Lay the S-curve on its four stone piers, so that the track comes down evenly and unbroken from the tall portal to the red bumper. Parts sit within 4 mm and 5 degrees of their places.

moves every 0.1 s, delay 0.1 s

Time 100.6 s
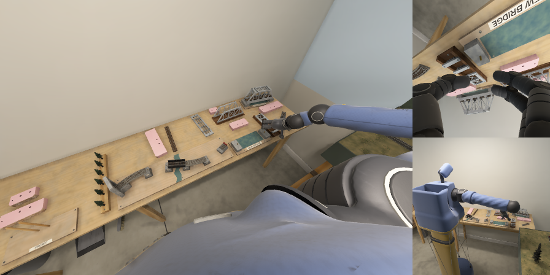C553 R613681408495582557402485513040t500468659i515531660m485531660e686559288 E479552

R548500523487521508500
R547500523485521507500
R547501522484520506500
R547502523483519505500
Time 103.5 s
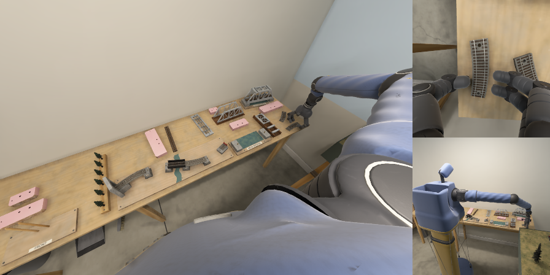C553 R678709437500600500453500589040t500468659i515531660m485531660e657565343 E479552

hold
hold
hold
hold
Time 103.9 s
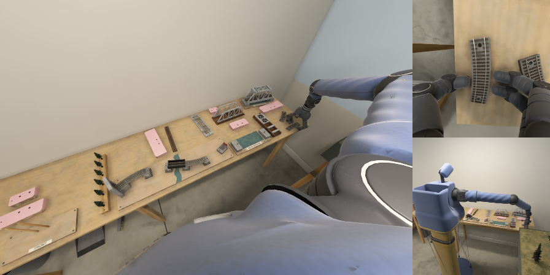C553 R678712437500600500453500588040t500468659i515531660m485531660e656566343 E479552

hold
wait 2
R500497498
hold
hold
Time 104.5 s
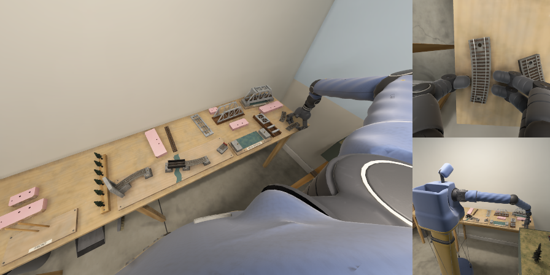C553 R678712437500600500453500588040t500468659i515531660m485531660e656566343 E479552

hold
Rt500506500i500495500m500494500
hold
Ri500495500
Rt500503500i500495500m500494500
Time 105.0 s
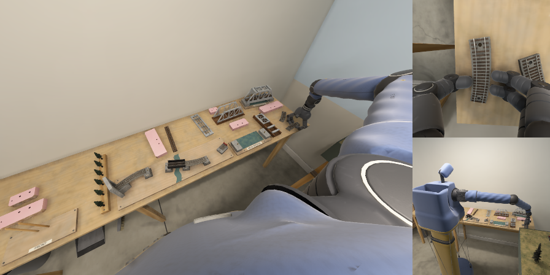C553 R678712437500600500453500588031t500473659i515527660m485526660e656566343 E479552

Ri500495500m500495500
Rt500497500i500498500m500500499
Rt500501498i500498499m500498498
hold
Rt500504498i500497499m500497499
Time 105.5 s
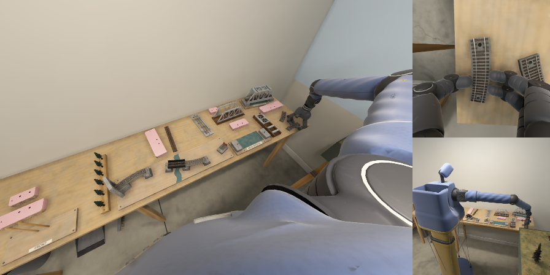C553 R678712437500600500453500588029t500472659i515523660m485523660e656566343 E479552

R499498498m500496500
hold
R499497498t500505498i500496499m500496499
R499496498t500506498m500495498
R499494498t500507498i500495498m500494498
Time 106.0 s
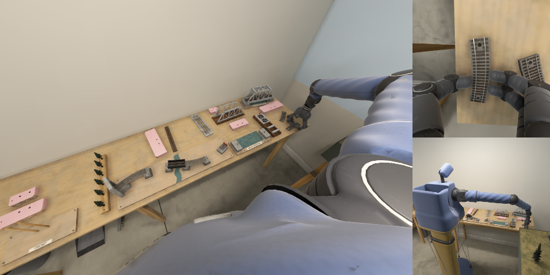C553 R678711437500600500453500588028t500472659i515523660m485523660e656566343 E479552

R499492498
R499490499t500508496i500494497m500493497
R497483498501498500500
R493471495502493500500e508486493
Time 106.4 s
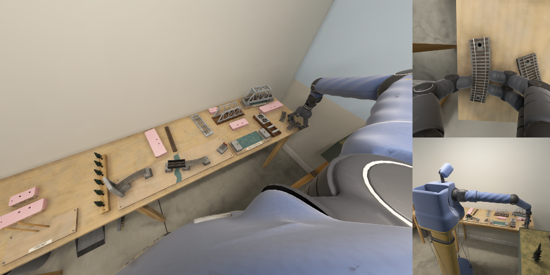C553 R678709437500600500453500588028t500473659i515523660m485523660e657565342 E479552

R485463490504489499500
R474461484508485498500t500510495i500492497m500492496
R466466479511482497500
R460473477514480497500
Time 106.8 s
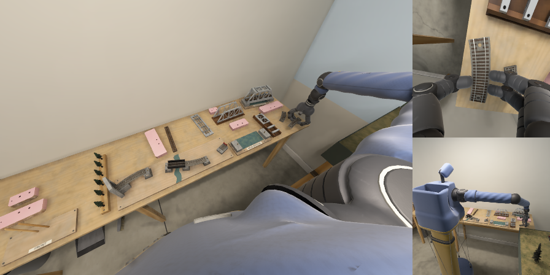C553 R670694432502600509438494578028t500473659i515523660m485523660e668557329 E479552

R457480477515479496500
R456484477516479495500
R456487477517479494500
R458490477517478492500e516504455
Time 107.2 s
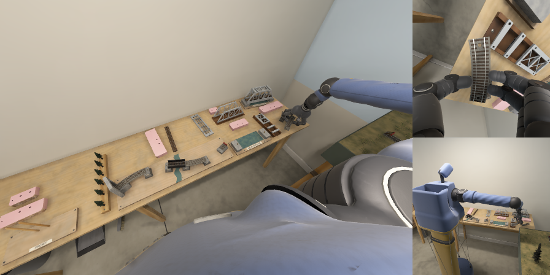C553 R652686424503595532416485553028t500473659i515523660m485523660e680557305 E479552

R459492476516477491500e511506462
R458493477514477491500
R458495476513477490500
R457496478511477489500
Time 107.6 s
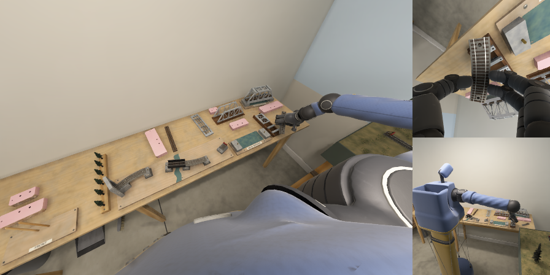C553 R634683416502585552402491519028t500473659i515523660m485523660e686558289 E479552

R457497477509477488500
R457497477506476487500e501500495
R458497477504475486500e499500500
R457497478502475486500e499500505
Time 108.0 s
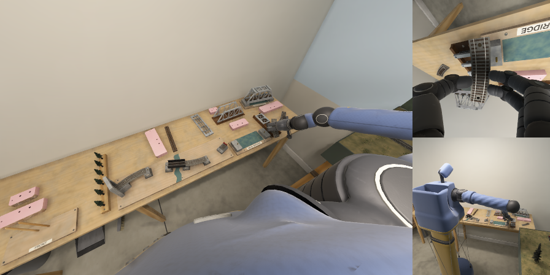C553 R616681407497579561402509484028t500473659i515523660m485523660e687557284 E479552

R457499478501476486500e497501510
R456498479501476487500
R457499478500475487500
R457498478501475486500
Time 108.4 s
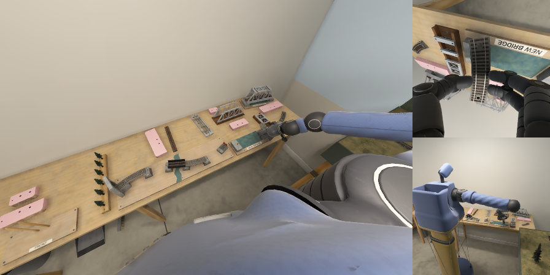C553 R598682398492579560418529451028t500473659i515523660m485523660e686557289 E479552

R457499478501476487500
R457499478498475488500
R457499479495475487500
R458499480493476487500
